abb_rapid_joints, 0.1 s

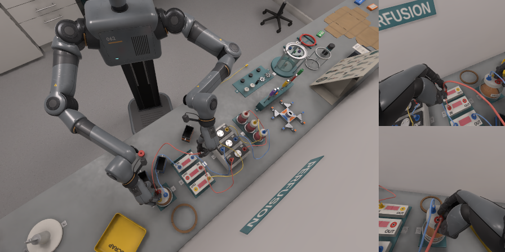R joints 61 35 -62 70 58 -41 56, 749 -39 924, 0 43 -90, 100 5 2, 21, tips 16 28 124, 25 65 125, 6 66 123, -13 41 66. L joints 45 62 -43 112 44 -70 85, 651 185 1034, 14 -34 -93, -93 -37 0, 0, tips 17 -43 123, 25 -62 127, 6 -33 114, -14 -43 56. Torso joints 665. Base. Camera 823 42 1780, -37 16 -92, 28 96 6
T_ROB_R: MoveAbsJ [61.3,34.8,-62.1,70.3,57.6,-40.9,56.0], vmax, fine, tool0;
T_ROB_R: g_MoveTo 20.8;
T_ROB_R: Set_thumb [16.3,28.2,123.7];
T_ROB_R: Set_index [25.2,65.4,124.7];
T_ROB_R: Set_middle [5.6,65.6,123.1];
T_ROB_R: Set_ring [-13.1,40.5,66.3];
T_ROB_L: MoveAbsJ [45.1,62.0,-42.7,112.3,44.0,-69.8,85.1], vmax, fine, tool0;
T_ROB_L: g_MoveTo 0.0;
T_ROB_L: Set_thumb [16.9,-42.7,122.5];
T_ROB_L: Set_index [24.8,-62.1,127.0];
T_ROB_L: Set_middle [5.6,-33.3,114.1];
T_ROB_L: Set_ring [-13.5,-42.7,56.4];
Set_torso [665.1];
Set_base [0.0,0.0,0.0];

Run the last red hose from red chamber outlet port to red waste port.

T_ROB_R: MoveAbsJ [61.3,34.2,-62.3,69.0,58.3,-40.6,55.1], vmax, fine, tool0;
T_ROB_R: g_MoveTo 25.7;
T_ROB_R: Set_thumb [15.9,28.5,123.5];
T_ROB_R: Set_index [25.4,65.8,124.9];
T_ROB_R: Set_middle [5.6,76.0,127.3];
T_ROB_R: Set_ring [-13.3,40.5,66.5];
T_ROB_L: MoveAbsJ [45.3,61.7,-42.8,111.8,44.1,-69.7,84.9], vmax, fine, tool0;
T_ROB_L: Set_thumb [26.1,-81.8,98.5];
T_ROB_L: Set_index [21.8,-19.2,102.0];
T_ROB_L: Set_middle [5.6,-29.2,110.4];
T_ROB_L: Set_ring [-13.4,-42.7,56.3];
